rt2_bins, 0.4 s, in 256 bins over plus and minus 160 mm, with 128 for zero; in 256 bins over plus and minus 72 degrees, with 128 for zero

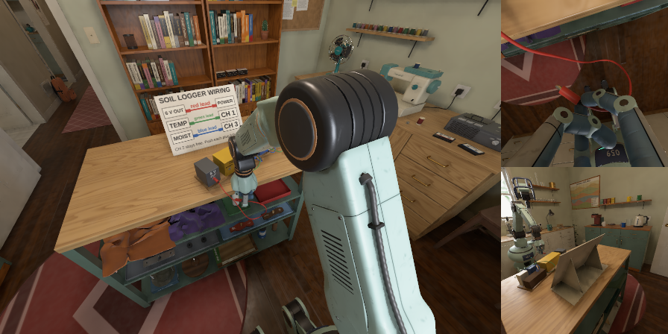R 451 -37 842, -1 2 -100, -78 -63 0, 13, tips 0 28 101, 8 -1 141, -8 -2 141. Base. Camera 54 167 1413, 65 -38 -66, -51 -86 0

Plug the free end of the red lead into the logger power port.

0 172 110 136 137 116 106 224 128 128 128 128 128 128 128 128 128 128 128 128
